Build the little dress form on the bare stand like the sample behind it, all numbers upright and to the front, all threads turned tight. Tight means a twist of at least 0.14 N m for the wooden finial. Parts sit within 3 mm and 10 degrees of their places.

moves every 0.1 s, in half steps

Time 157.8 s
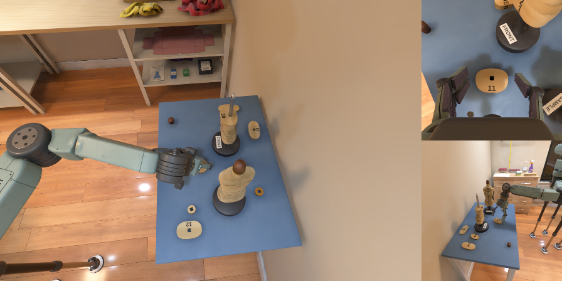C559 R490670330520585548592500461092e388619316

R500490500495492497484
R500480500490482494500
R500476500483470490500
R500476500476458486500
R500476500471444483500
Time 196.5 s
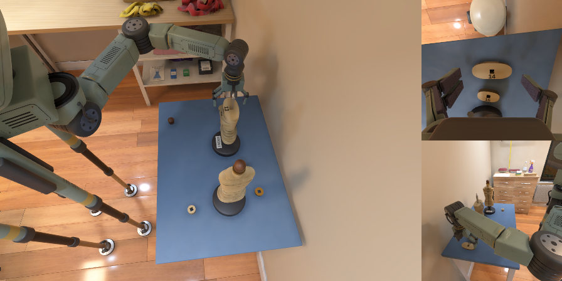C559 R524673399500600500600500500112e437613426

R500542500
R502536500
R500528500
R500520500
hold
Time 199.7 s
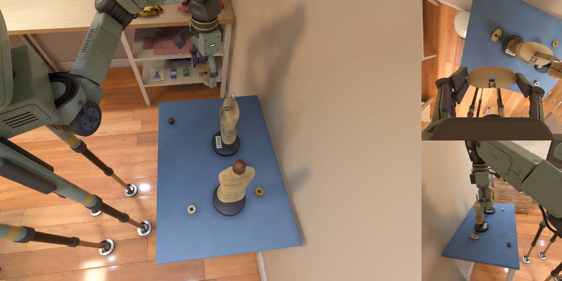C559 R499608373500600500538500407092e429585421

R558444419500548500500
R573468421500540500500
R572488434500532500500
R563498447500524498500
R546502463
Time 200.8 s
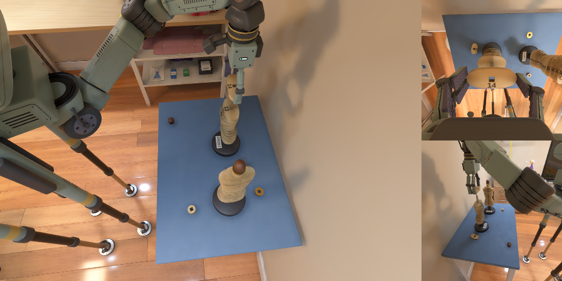C559 R518602354501600500508500400092e454581403

R500512498
R500522498500502500500
R500524500e496506507
R500522502
R500520500
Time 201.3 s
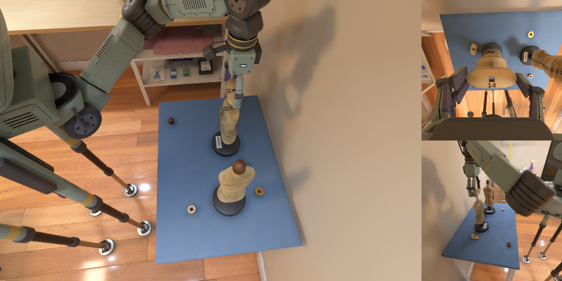C559 R518606353500600500507500400092e453582405

R500520500
R500522500
R500522500
R500528500
R500534500
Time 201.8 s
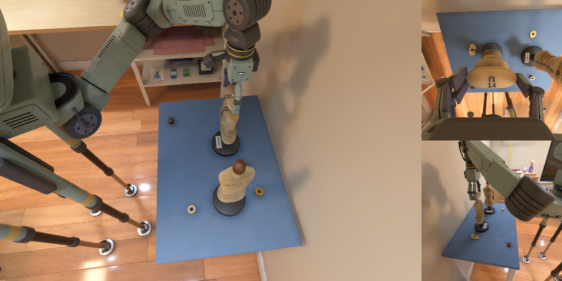C559 R518613353501600500507500400092e453585407

R500544500
R500544500
R500536500
R500526500
R500512500
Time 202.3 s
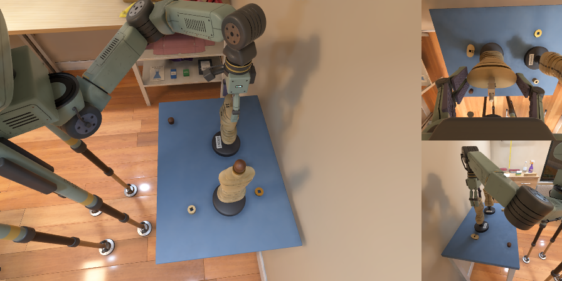C559 R518622353500600500507500400092e453590409

hold
hold
R500500500500500502514
hold
hold
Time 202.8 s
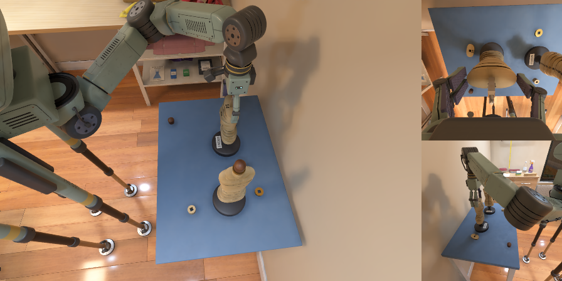C559 R518623353500600500507500400100e454590409

hold
hold
hold
R494494500
R484482500
R469468502499500496500
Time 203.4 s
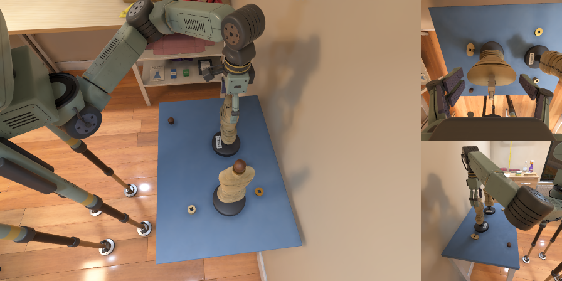C559 R518622353500600500507500400107e453590410

R458458505499504494500
R447452512497506488460
R438450522497510482460
R433458538496512478460
R437474553496514478460e409520555
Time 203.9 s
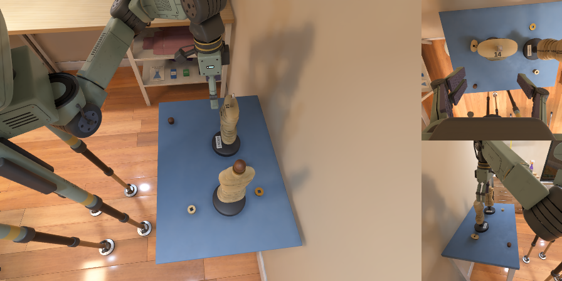C559 R503610358513599497501497400096e438588418

R449496567498514476460e388524556
R467520573497514474465e392544553
R488544567497514474500e417572546
R513562559499514473500
R532576545500512475500
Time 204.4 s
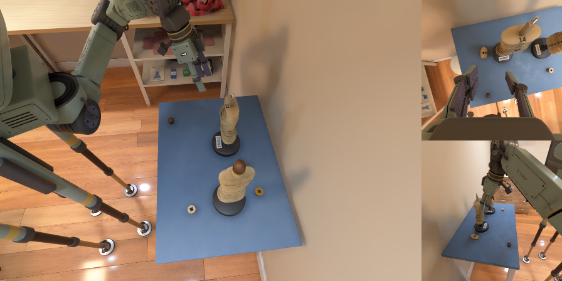C559 R496616375536593492487497401053e415603432

R545580532500512477500
R555584521502508483500
R559588512501504489500
R557592506501502496500
R554594503
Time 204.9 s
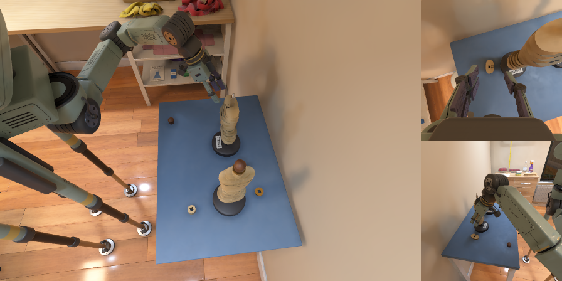C559 R510639380547587490480499402053e414622434

R549594500
R541594498
R530584496
R518570497
R510554499
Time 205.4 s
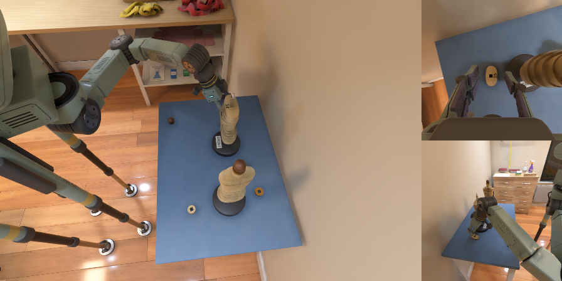C559 R519659380547587490480500402053e418633433

R504540501
R502524500e498520499
R500510500
hold
R500500500
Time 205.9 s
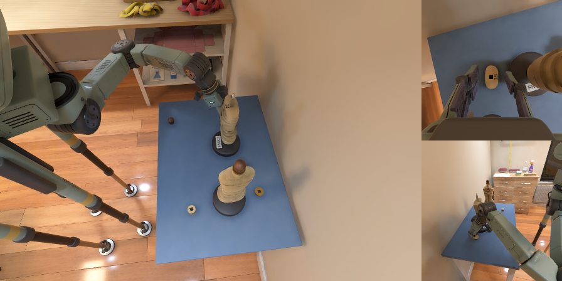C559 R520667380547587490480500402053e417637432

hold
R500510500
R502524500
R502536500
R500540500
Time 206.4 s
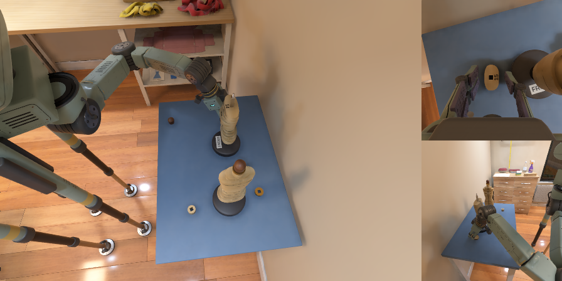C559 R520672380547588490480500402053e417639432

R498534500
R500524500
R500514500
hold
hold
R500500500500500500475
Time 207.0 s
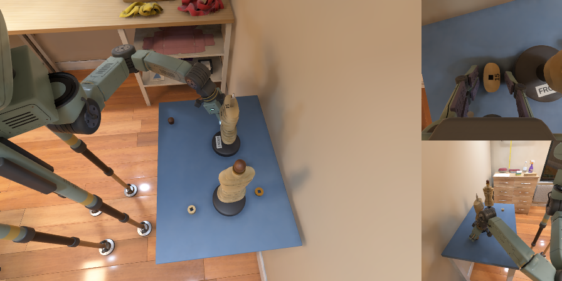C559 R520677380547587490480500402053e416642432

hold
hold
hold
hold
hold
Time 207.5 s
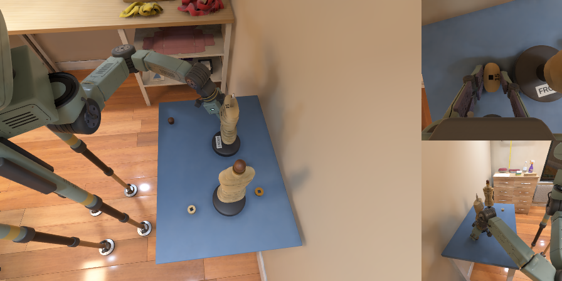C559 R520677380547587490480500402034e416642432

hold
hold
hold
hold
R500480500
R500460500498496500500
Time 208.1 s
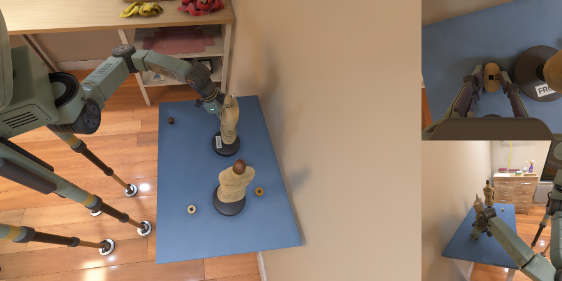C559 R520677380547588490480500402034e416641432

R500444500489482505500
R500440500479466507500e518484499
R500440502470450512500
R500440502462438514500
R500440502459432517500
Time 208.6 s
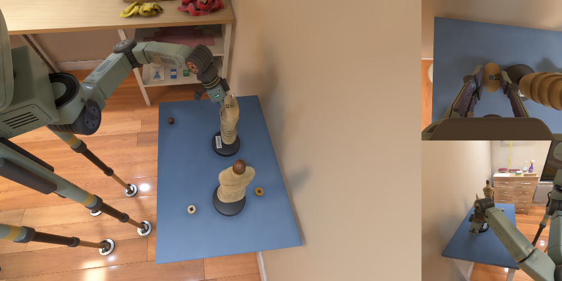C559 R520660380544589488515479403034e420636432

R500444502459432517500
R500448502461432518500
R500450502464430520500
R499452502462428522500
R499454502462428522500
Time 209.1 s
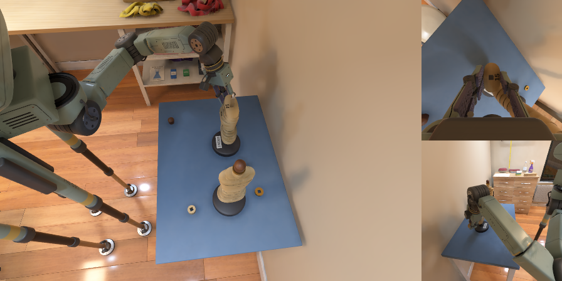C559 R520647381539591482567459438034e425629431

R500456502464430522500
R500458502467430523500e515474496
R500458502467428525500
R500460502467428525500
R499458502468426527500
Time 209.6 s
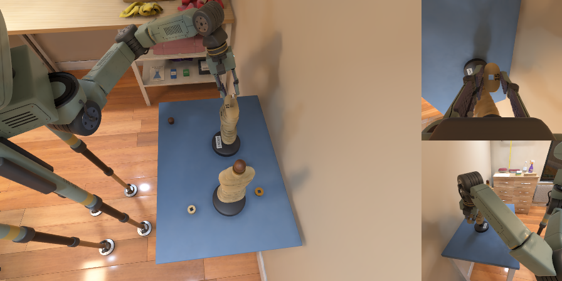C559 R520635381532592476595470513034e428621431

R499460502470428526500
R500460502472428528500
R500460502473428530500
R499460502473428530500
R499460502473426532500
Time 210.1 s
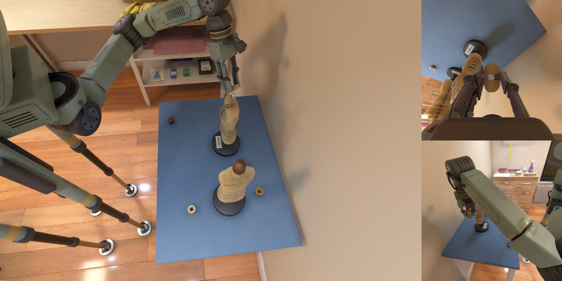C559 R520624382525592470569504572034e430610429

R500458500473426532500
R500460500476428533500
R500458500477428533500
R500458498478428535500
R499458494480430534500
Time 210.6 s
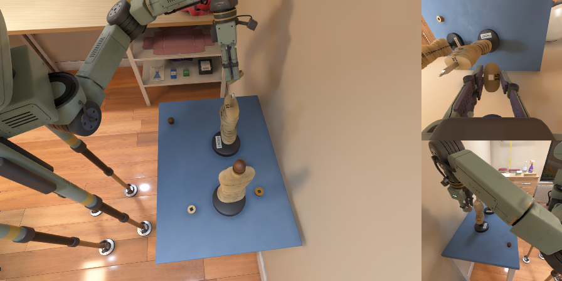C559 R520613382519591464505535593034e431598426

R498458492480428536500
R499458488481428538500
R499458482481428538500
R499462473483428539500
R497468466483430539500e509462477
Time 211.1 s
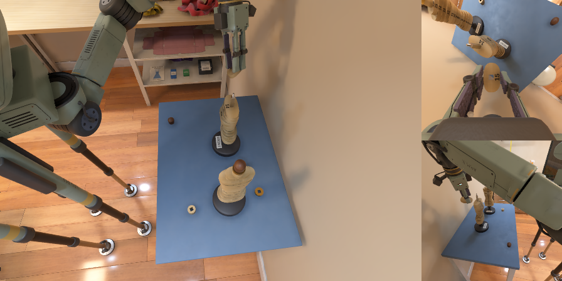C559 R519603379513590459443540571034e432586420

R497474455484430541500e520486482
R497482449486430543500e526500487
R498488445488434540500e524500490
R497492441489438538500e522500490
R496498445490448534500e519506493
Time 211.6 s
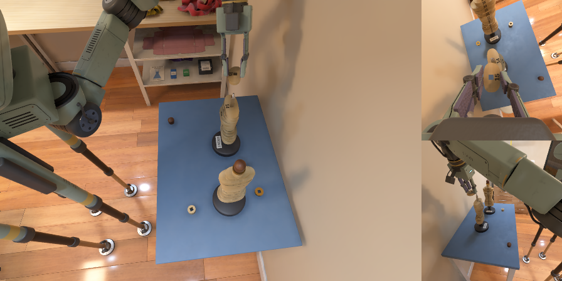C559 R519598365506588454402514513034e437583417

R498502451493458529500e514500492
R498504459496474517500e515506494
R497502466498490507500e518518499
R499502482e513516501
Re504506501
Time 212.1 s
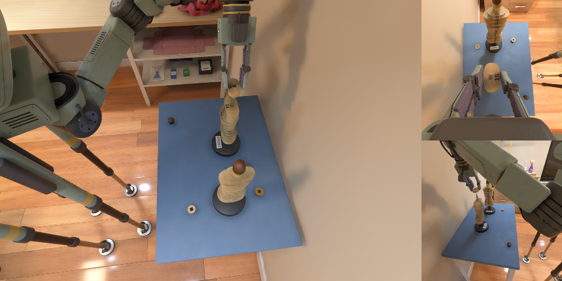C559 R518598355504587452400500492034e441586416

hold
R500500500
R500502500500498500500
R500510500
R500520500
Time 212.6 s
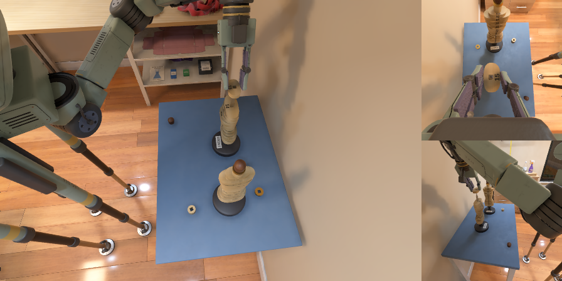C559 R518600355504587451400500491034e441586416

R500524500
R500520500
R500518500
R500518500
R500518500
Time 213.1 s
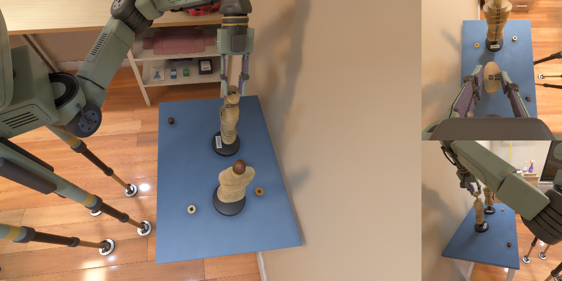C559 R518605354504587451400500491034e440589418

R500518500
R500524500
R500528500
R500534500
R500536500
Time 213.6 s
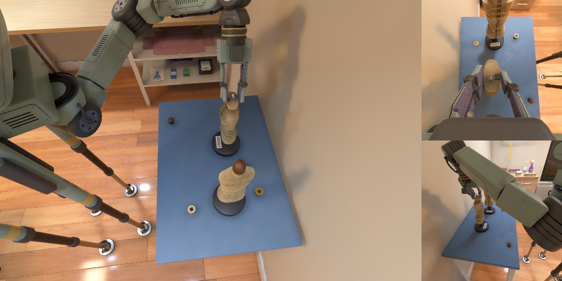C559 R518611354504587451400500491034e440592419

R500530500
R498522500
R500512500
hold
hold
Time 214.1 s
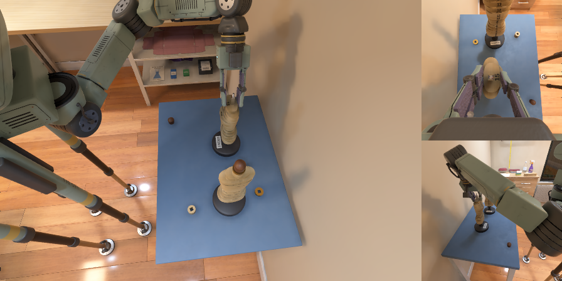C559 R518616354504587451400500491034e439594421

R500500500502500500514
hold
R500500500500500500500
hold
hold
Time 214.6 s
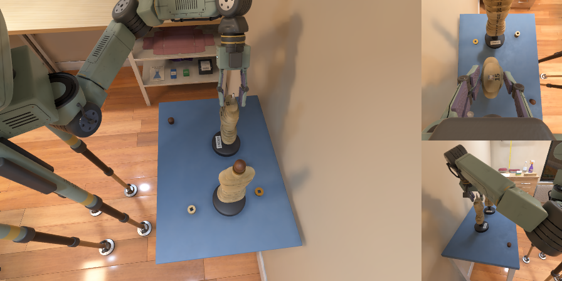C559 R518616354504588452400500491048e439594421

R500500500
R500496508
R497488521
R495478538502500500500
R493470551506502499500e490492502
R490464565510506498497
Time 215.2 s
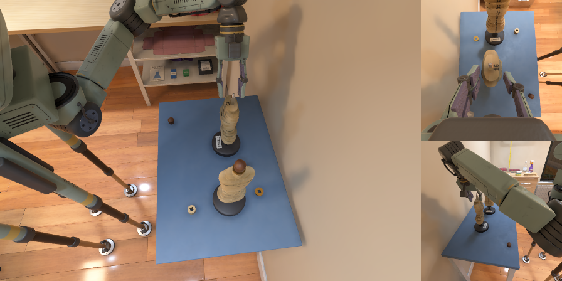C559 R517612362504588453400501492048e437593421

R483458577514508498500
R467464573520510499500
R447478557524512498500
R434502525524512496500
R432528486524512498500
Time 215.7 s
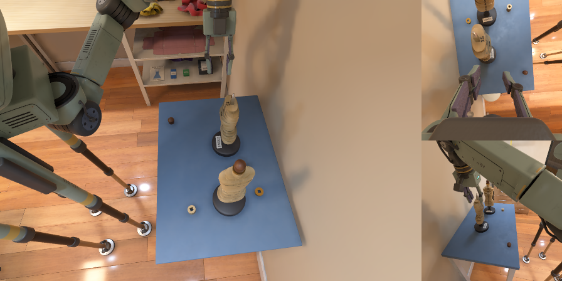C559 R507606377504595469400504501045e427587423

R439546456525514500500
R442552443527516499500e480490501
R444550444525514500500e489490497
R444552442523514500500
R446552444519512501500
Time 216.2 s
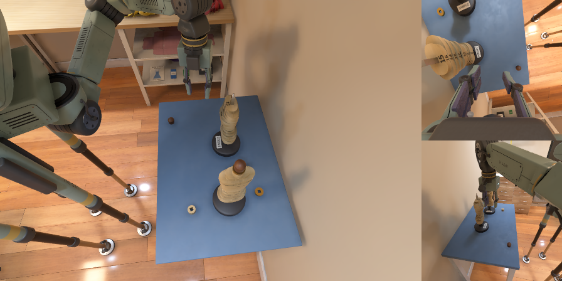C559 R491619364502600491401504515045e421583423

R446550444517510502500e520504497
R452544450515508502500e533516500
R460538457511508501500e528510497
R469528467507504502500e513498495
R477520475
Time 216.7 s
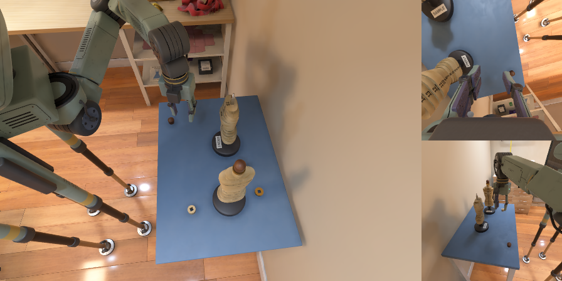C559 R479630352501600503402501522045e426584421

R486512485
R494506493
hold
hold
hold
B499498500
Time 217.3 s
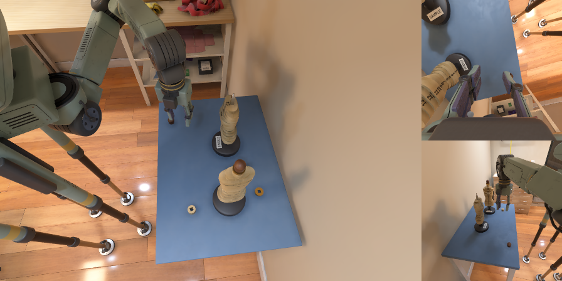C559 R478631350501600503402500522045e427584421

B496494500
B491488500
B486481500
B482474500
B479469500
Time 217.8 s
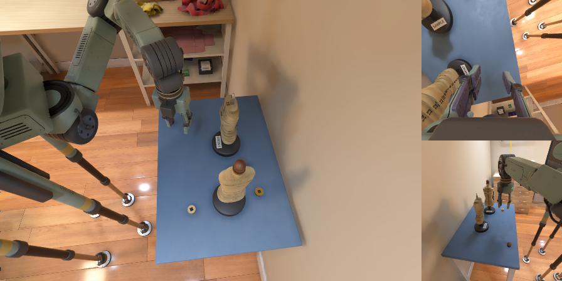C559 R477631341501600503402500522045e426584412

B476465500
B473461500
B472460499
B471458499
B472458500
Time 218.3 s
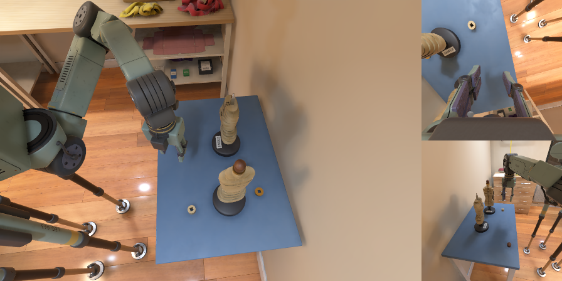C559 R474631316501600503402500522045e423584388

B472458500
B473461500
B474464500
B478468500
B482473500
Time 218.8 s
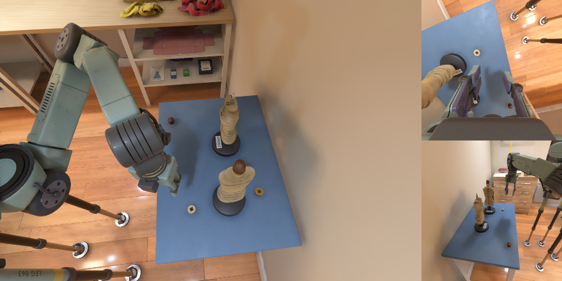C559 R471631292501600503402500522045e421584363

B486480500
B490486500
B495492500
hold
hold
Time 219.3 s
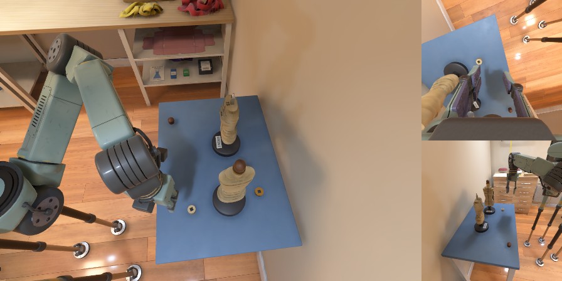C559 R471631284501600504402500522045e420584355

hold
hold
hold
R509514502
R517530504502500500500
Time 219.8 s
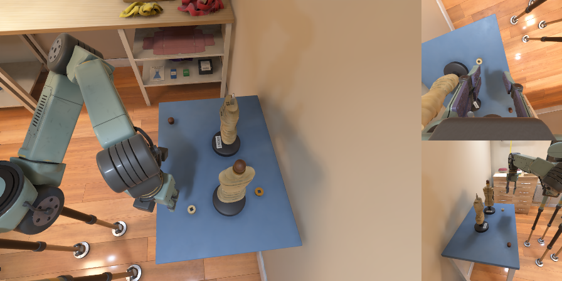C559 R471632284501600503402500522045e420584356

R526546504506504499500
R532556504510506498500e533514493
R539568508515508496500e555540496
R544576509517512494500e558544493
R541580506519512493500e551530489
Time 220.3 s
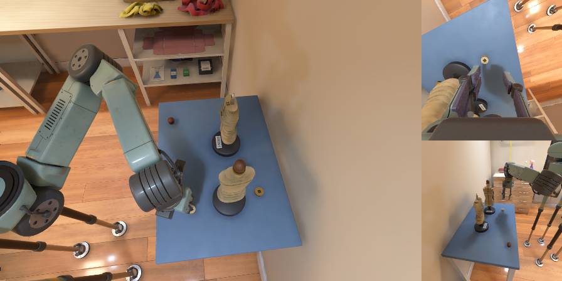C559 R481648286503599513404499528045e431591354

R530576505517510494500
R520572505515510494500
R513560503511508495500
R506546500
R502530500
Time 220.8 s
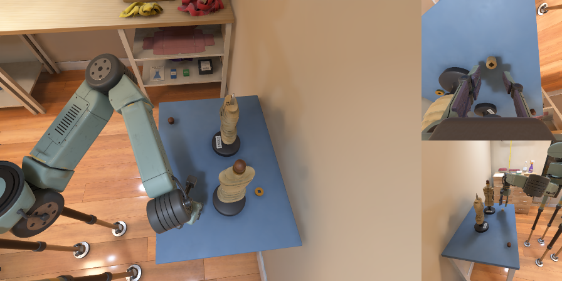C559 R486665287508597524406499535045e439594351

R500514500
hold
hold
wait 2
R500500502
hold
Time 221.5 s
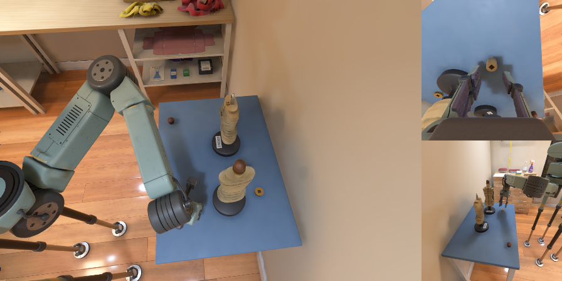C559 R486667287509597524406500535045e439595351

hold
hold
R500518500502500500500
R500534502
R500542500
R500536500
